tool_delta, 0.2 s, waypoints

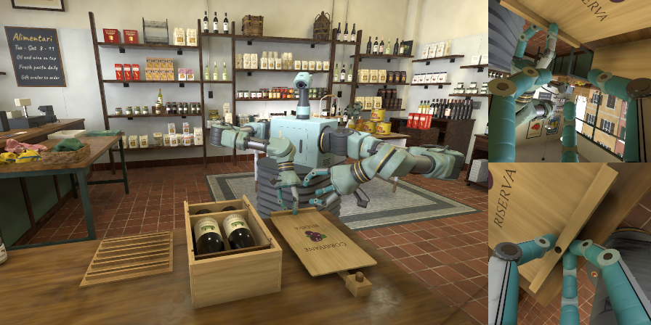R 178 431 882, 10 91 -40, -23 41 88, 12, tips 0 -26 148, 7 4 148, -7 5 148. L 221 309 767, -62 57 53, -18 56 -81, 50, tips 0 33 146, 29 -16 147, -28 -16 147. Base. Camera 1282, 0 27 96, 100 0 0

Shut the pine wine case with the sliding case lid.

R501493483499500500494t500521490i479487482m521488483 L500500500500500500501t500500500i500500500m500500500 B500500500
